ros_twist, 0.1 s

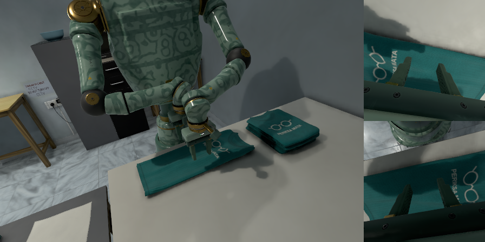R 258 -14 839, 0 0 -100, -1 100 0, 50. L 394 -10 836, -2 0 -100, 0 -100 0, 50. Base. Camera 878 -210 1311, -81 25 -53, 37 92 -14

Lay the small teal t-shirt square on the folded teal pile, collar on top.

right_twist: {linear: {x: 0.000, y: 0.000, z: -0.116}, angular: {x: 0.00, y: 0.00, z: 0.00}}
right_gripper: {position: 0.050}
left_twist: {linear: {x: 0.001, y: -0.001, z: -0.114}, angular: {x: 0.00, y: 0.00, z: 0.00}}
left_gripper: {position: 0.050}
cmd_vel: {linear: {x: 0.000, y: 0.000}, angular: {z: 0.00}}
